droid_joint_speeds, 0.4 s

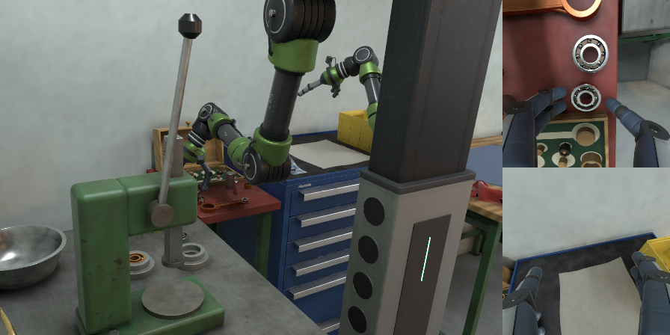R joints 19 13 123 49 -93 81, 627 -299 1192, 76 -9 -64, -12 -99 0, 126, tips 0 -75 146, 12 74 147, -12 74 147. L joints -3 8 95 -38 -96 -104, 527 261 928, -1 -3 -100, 17 99 -3, 57, tips 0 38 145, 12 -37 147, -12 -36 146. Torso joints 735. Base. Camera -764 840 1489, 80 -50 -33, -51 -86 6

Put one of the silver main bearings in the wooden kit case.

[0.00, 0.00, 0.00, 0.00, 0.00, 0.00, 0.00, 0.000, 0.000, 0.000, 0.000, 0.000, 0.000, 0.000, 0.000, 0.000, -0.01, -0.01, -0.03, -0.01, 0.03, 0.06, 0.55, 0.000, 0.000, 0.000, 0.000, 0.000, 0.000, 0.000, 0.000, 0.000, 0.000, 0.000, 0.000, 0.000]
